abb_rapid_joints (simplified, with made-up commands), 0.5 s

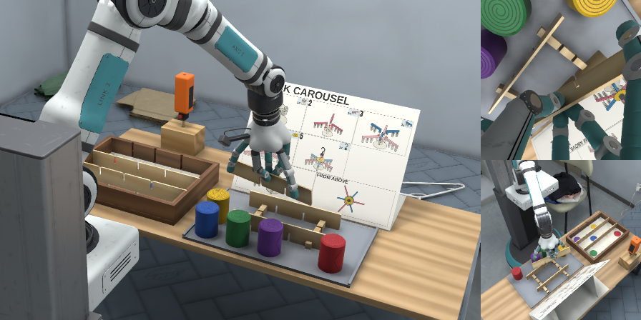R joints 25 23 107 2 40 -9, 568 -228 475, 17 -6 -98, 94 -28 18, 3, tips 0 -8 146, 89 -29 145, 6 8 148, -6 8 148, -89 -29 145. Torso joints 600. Camera -841 -644 1257, 84 29 -46, 35 -93 6
MoveAbsJ [24.7,22.7,106.5,1.6,40.2,-9.3], v10, fine, tool0;
g_MoveTo 2.7;
Set_thumb [0.0,-7.5,146.5];
Set_index [88.9,-29.0,145.2];
Set_middle [6.3,8.2,147.7];
Set_ring [-6.3,8.1,148.3];
Set_little [-89.3,-29.0,144.6];
Set_torso [600.4];

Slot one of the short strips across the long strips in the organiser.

MoveAbsJ [11.2,17.1,116.4,-20.4,30.1,42.5], v200, fine, tool0;
g_MoveTo 0.0;
Set_thumb [0.0,-1.0,142.6];
Set_index [88.6,-28.8,145.3];
Set_middle [0.6,1.3,143.1];
Set_ring [-1.4,2.0,144.3];
Set_little [-89.5,-29.0,144.5];
